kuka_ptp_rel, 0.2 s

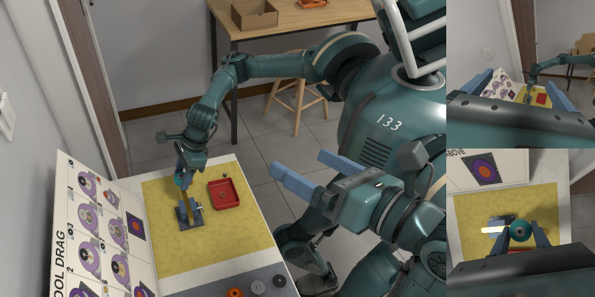R joints 67 44 -70 107 -121 85 51, 512 -180 93, 35 4 -94, 12 -99 0, 43. L joints 52 26 17 128 -84 94 -18, 368 173 461, 42 -90 -11, -86 -35 -38, 110. Torso joints 344. Base. Camera 577 486 841, -19 -69 -69, -96 29 -2

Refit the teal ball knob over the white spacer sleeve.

R: PTP_REL {A1 -0.29, A2 -0.01, A3 -0.13, A4 -0.06, A5 -0.28, A6 -0.29, A7 0.03}
R: GRIP(37.9)
